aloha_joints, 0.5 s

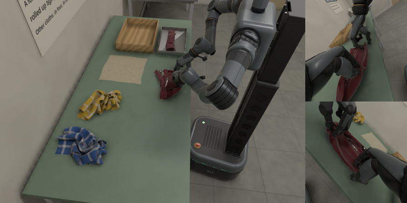R joints 46 53 -97 133 0 -65 84, 361 -7 17, 1 1 -100, 87 48 1, 25, tips 17 26 124, 25 68 124, 6 68 125, -13 40 67. L joints 20 91 -76 141 -4 -18 56, 345 138 46, 9 -11 -99, -60 79 -14, 0, tips 17 -38 124, 24 -52 125, 6 -48 125, -14 -42 56. Torso joints 665. Base. Camera 164 1127 963, 23 -64 -73, -94 -34 1
[0.351, 1.587, -1.318, 2.453, -0.063, -0.310, 0.984, 0.00, 0.017, -0.038, 0.124, 0.024, -0.052, 0.125, 0.006, -0.048, 0.125, -0.014, -0.042, 0.056, 0.805, 0.922, -1.696, 2.315, 0.001, -1.143, 1.469, 0.27, 0.017, 0.026, 0.124, 0.025, 0.068, 0.124, 0.006, 0.068, 0.125, -0.013, 0.040, 0.067, 0.665, 0.000, 0.000, 0.000]

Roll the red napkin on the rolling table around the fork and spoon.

[0.354, 1.586, -1.320, 2.452, -0.058, -0.310, 0.982, 0.00, 0.020, -0.063, 0.114, 0.023, -0.039, 0.120, 0.006, -0.036, 0.118, -0.013, -0.042, 0.057, 0.809, 0.909, -1.690, 2.296, 0.012, -1.135, 1.466, 0.10, 0.016, 0.035, 0.123, 0.025, 0.061, 0.124, 0.006, 0.060, 0.125, -0.013, 0.040, 0.067, 0.665, 0.000, 0.000, 0.000]
